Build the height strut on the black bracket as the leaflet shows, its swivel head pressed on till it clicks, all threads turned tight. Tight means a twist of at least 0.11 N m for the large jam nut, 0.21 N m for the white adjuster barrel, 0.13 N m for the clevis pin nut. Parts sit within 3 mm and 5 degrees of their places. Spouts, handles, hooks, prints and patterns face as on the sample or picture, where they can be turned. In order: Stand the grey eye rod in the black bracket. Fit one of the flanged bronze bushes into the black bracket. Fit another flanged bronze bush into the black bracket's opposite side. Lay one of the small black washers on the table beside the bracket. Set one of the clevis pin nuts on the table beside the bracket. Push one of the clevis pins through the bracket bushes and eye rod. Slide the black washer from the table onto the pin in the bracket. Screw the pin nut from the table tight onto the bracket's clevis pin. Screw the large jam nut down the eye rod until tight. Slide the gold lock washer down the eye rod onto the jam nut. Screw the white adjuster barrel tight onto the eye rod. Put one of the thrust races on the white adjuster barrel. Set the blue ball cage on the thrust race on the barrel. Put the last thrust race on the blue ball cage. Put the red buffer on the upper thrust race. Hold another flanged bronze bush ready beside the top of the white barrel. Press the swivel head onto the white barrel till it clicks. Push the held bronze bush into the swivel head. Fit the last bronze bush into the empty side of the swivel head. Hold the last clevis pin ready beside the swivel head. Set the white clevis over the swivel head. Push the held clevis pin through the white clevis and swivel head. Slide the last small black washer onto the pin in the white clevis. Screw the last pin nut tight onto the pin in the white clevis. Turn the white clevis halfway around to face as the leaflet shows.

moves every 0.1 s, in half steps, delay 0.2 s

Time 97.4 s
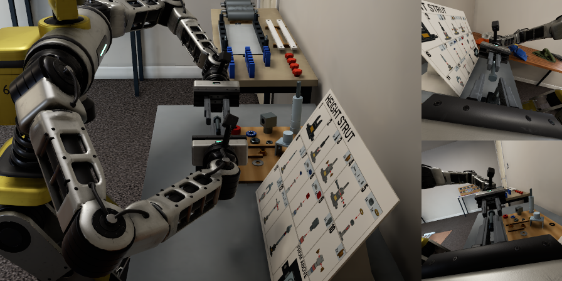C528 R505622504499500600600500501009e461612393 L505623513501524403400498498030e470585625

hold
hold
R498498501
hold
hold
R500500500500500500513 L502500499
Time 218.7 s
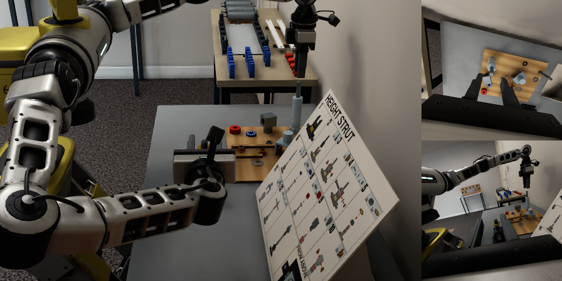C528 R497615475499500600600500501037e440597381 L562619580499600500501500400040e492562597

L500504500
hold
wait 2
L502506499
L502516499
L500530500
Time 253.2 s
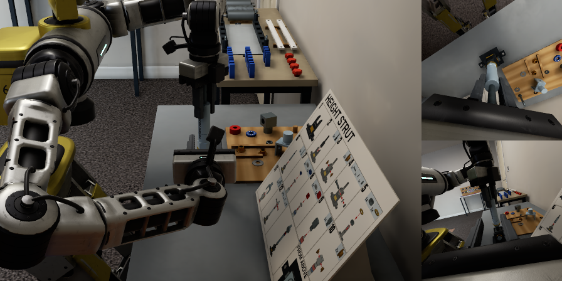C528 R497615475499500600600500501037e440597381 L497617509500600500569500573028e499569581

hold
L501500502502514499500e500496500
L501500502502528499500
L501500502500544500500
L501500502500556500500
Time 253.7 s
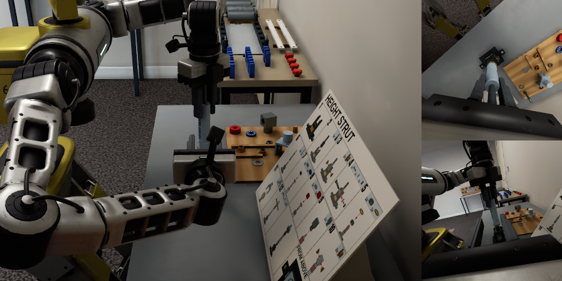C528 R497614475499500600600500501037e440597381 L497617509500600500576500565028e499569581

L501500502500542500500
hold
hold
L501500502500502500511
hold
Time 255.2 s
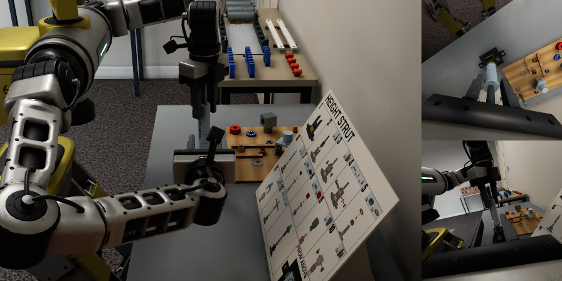C528 R497615475499500600600500501037e440597381 L497617509500600500559500581038e499567581

L500500500500390500500
L500500500500390500500e496480500
L499500498500394500500
L500500500500414500500
L502500499500438500500
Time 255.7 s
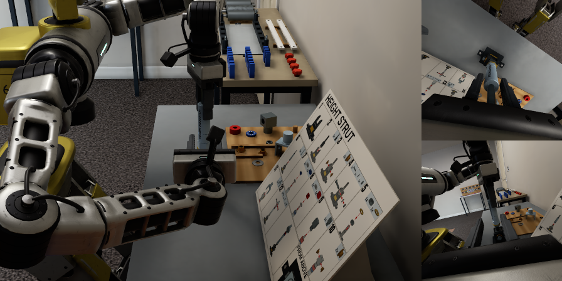C528 R497615475499500600600500501037e440597381 L497617509500600500460500591038e498563581

L500500500500466500500
hold
hold
L500500500500502500486
hold
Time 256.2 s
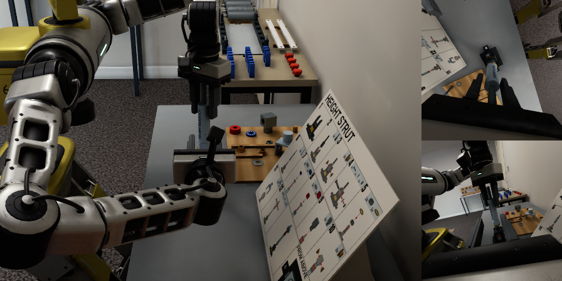C528 R497615475499500600600500501037e440597381 L497617509500600500421500561038e497561581

L500500500500500500500
hold
L500500500500502500490
L500500500500508500490
L500500500500514500490
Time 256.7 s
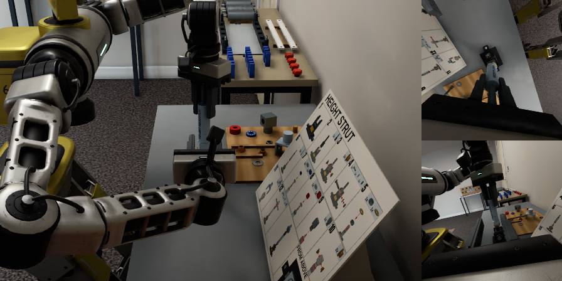C528 R497615475499500600600500501037e440597381 L497617509500600500421500562027e497561581

L500500500500512500500
hold
hold
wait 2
L500500500500516500500
L500500500500530500500
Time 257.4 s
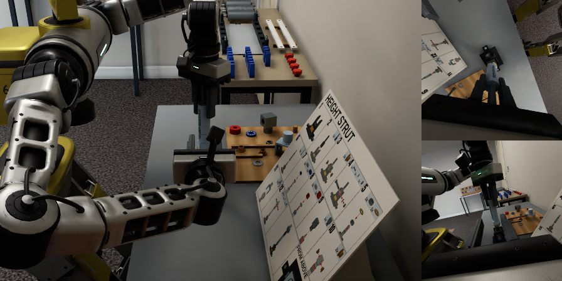C528 R497615475499500600600500501037e440597381 L497617509500600500424500565027e498561581

L500500500500546500500
L500500500500556500500
L500500500500538500500
L500500500500516500500
hold
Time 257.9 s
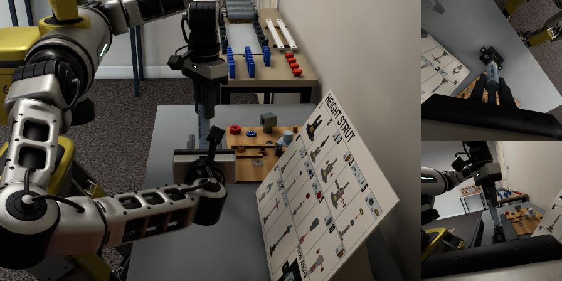C528 R497615475499500600600500501037e440597381 L497617509500600500447500585028e498563581

hold
L500500500500504500513
hold
hold
hold
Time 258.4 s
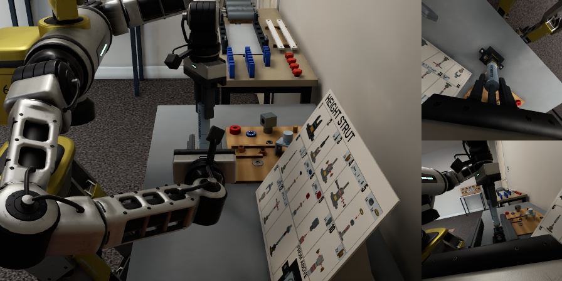C528 R497615475499500600600500501037e440597381 L497617509500600500452500588040e498563581

hold
hold
L500488500
L500472500
L500448500e492468497
L500428500e489458498
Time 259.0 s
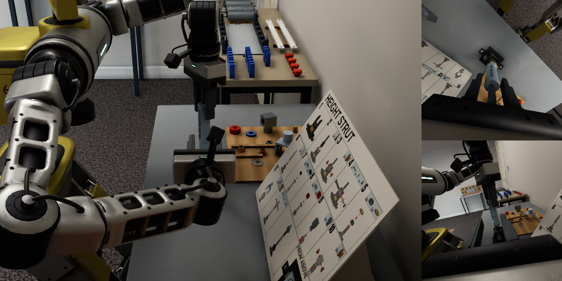C528 R497615475499500600600500501037e440597381 L497616509500600500453500588040e498563581

L500424500
L503434501500498500500
L509460507500490500500
L521490515501480502500
L533524526501470502500
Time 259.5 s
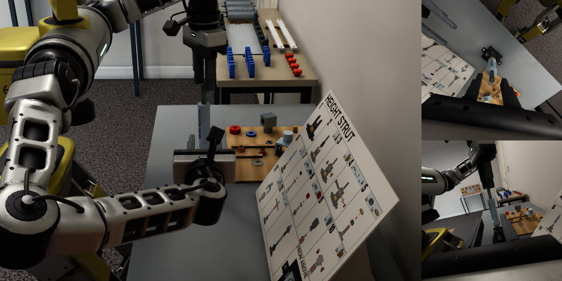C528 R497615475499500600600500501037e440597381 L497599509500600500453500588040e495554581

L545554532500460500500
L552578540500452500500
L557594542500446500503
L560602543500446500500
L557602542501448497500e499544526
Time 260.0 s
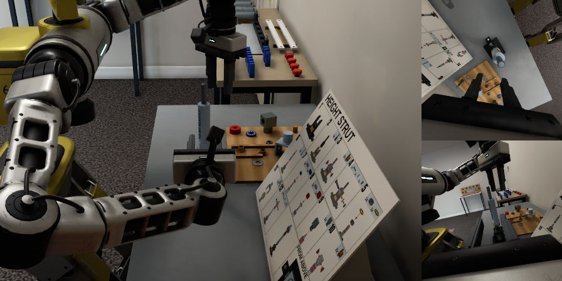C528 R497615475499500600600500501037e440597381 L507607517499600500427500569040e495559588

L557602542501448497500e499540520
L557600542500448500500
L551594538500452500500
L543584533499458498500
L533562524499470498500
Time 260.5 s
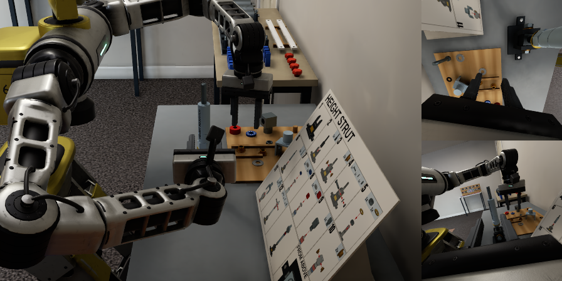C528 R497614475499500600600500501037e440597381 L523636529499600500403499524043e495572594

L521544515500482500500
L509530507500492500500
L503522501
L500510500
L499502498
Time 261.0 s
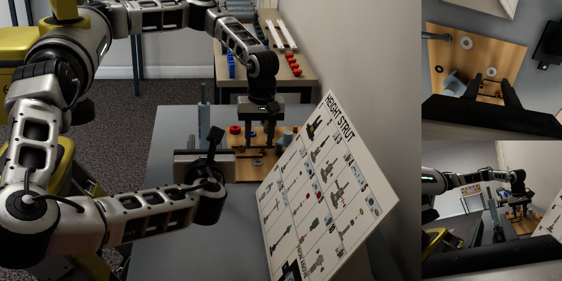C528 R497615475499500600600500501037e440597381 L531652535499600500400499499043e495581595

hold
hold
L500500500
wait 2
L500506500500500500492
L501514502
L501528502
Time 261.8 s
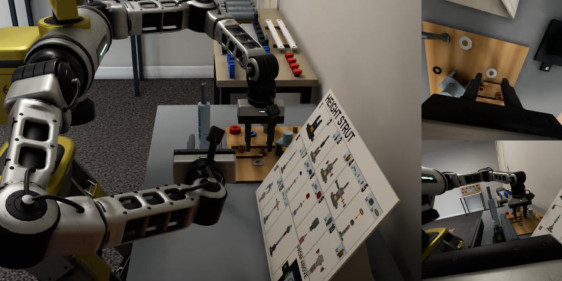C528 R497615475499500600600500501037e440597381 L531654535500600500400500499043e495581595

L501538502
L500536500
L500528500
L500518500
L500512500
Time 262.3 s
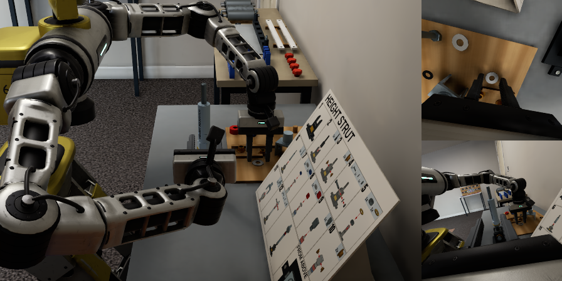C528 R497615475499500600600500501037e440597381 L531661535499600500400499499035e495585594

hold
hold
hold
L500502500500500500465
hold
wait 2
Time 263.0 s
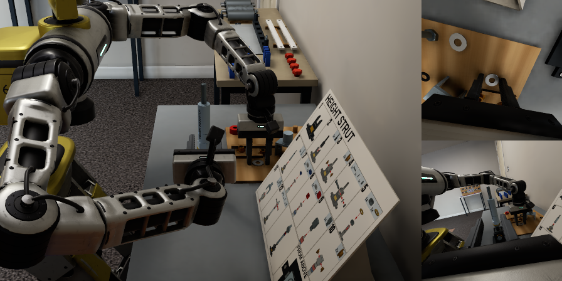C528 R497615475499500600600500501037e440597381 L531664535500600500400500499035e495587594

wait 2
L498490501
L497478499
L494466496
L489456494
L480438486
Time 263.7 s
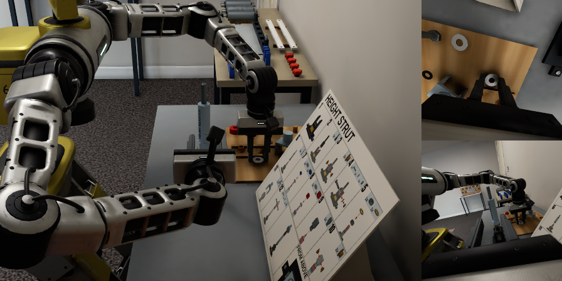C528 R497615475499500600600500501037e440597381 L531660535500600500400500499029e495585594

L468422478
L459406473
L454398470e500444494
L451394467e498438490
L451394467
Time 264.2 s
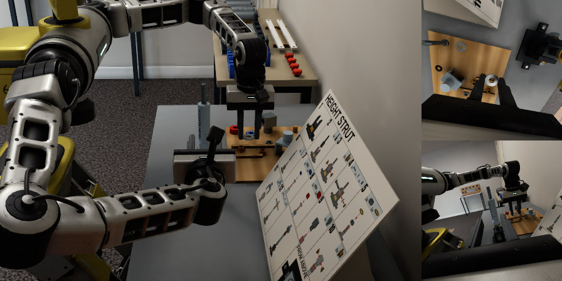C528 R497615475499500600600500501037e440597381 L523640529500600500400500499029e495576595

L453394467
L453394467
L450394466
L451398467
L454408469
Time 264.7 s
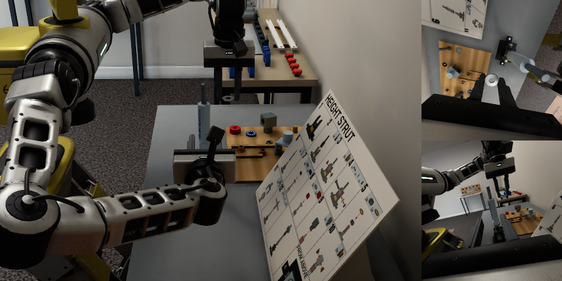C528 R497615475499500600600500501037e440597381 L509610520500600500400500499029e494560591

L459422471
L468446478e490462478
L477470485
L486502491
L494526496
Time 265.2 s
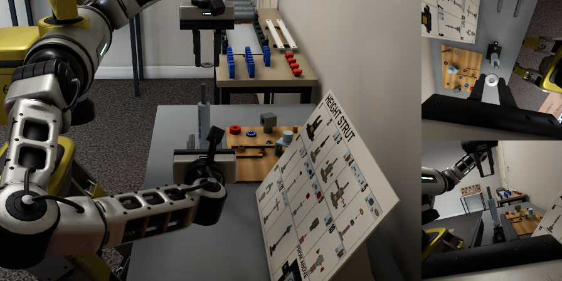C528 R497614475499500600600500501037e440597381 L498589513500600500400500499029e491547584

L500534500
L501528502
L500516500
hold
hold
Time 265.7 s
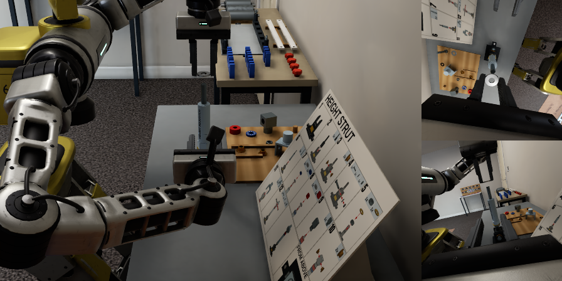C528 R497615475499500600600500501037e440597381 L497595512500600500400500499029e492548583

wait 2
L500502496
L501502491
L500506489
L499510487
L500512489
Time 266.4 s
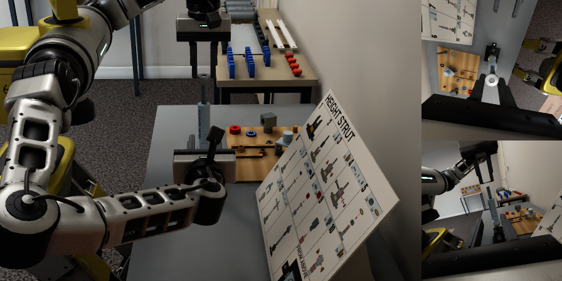C528 R497615475499500600600500501037e440597381 L497595511500600500400500499029e493549583

L500514496
L500512500
L500510500
L500508500
L500508500
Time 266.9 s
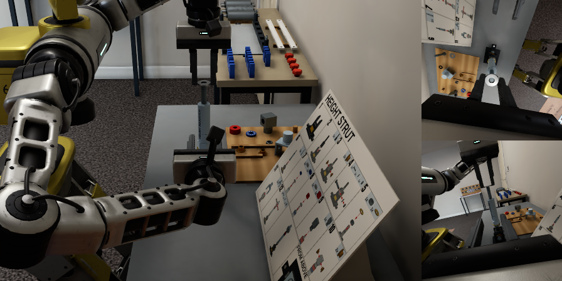C528 R497615475499500600600500501037e440597381 L497599509500600500400500499029e494550581

hold
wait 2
L500502500
L500506500
L500512500
L500516500
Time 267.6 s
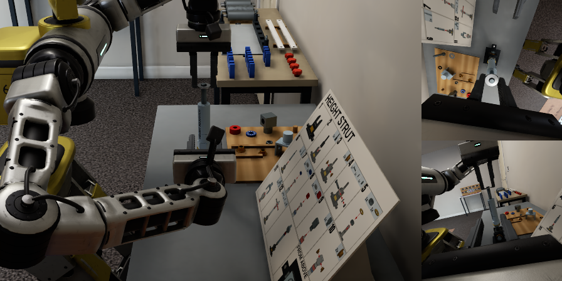C528 R497615475499500600600500501037e440597381 L497600509500600500400500499029e494551581

L500522500
L500526500
L500526500
L500524500
L500520500
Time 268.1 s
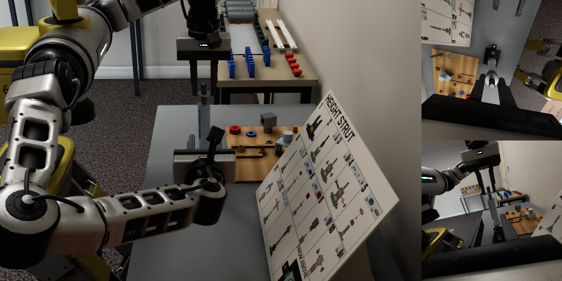C528 R497615475499500600600500501037e440597381 L497605509500600500400500499029e495553581

L500514500
L500508500
L500506500
hold
L500504500
